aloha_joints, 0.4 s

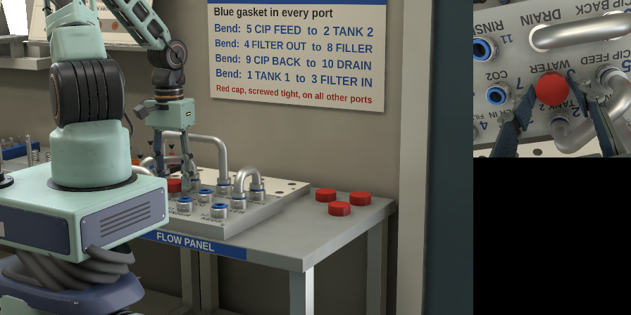R joints -56 40 -43 115 41 42 162, 439 158 68, -1 0 -100, -9 100 0, 56. Torso joints 357. Base. Camera -889 -911 527, 81 54 -24, 55 -83 -2
[-0.978, 0.697, -0.756, 2.003, 0.713, 0.733, 2.829, 0.40, 0.357, 0.000, 0.000, 0.000]

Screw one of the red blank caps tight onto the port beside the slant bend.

[-0.877, 0.642, -0.624, 2.003, 0.582, 0.689, 2.357, 0.37, 0.357, 0.000, 0.000, 0.000]
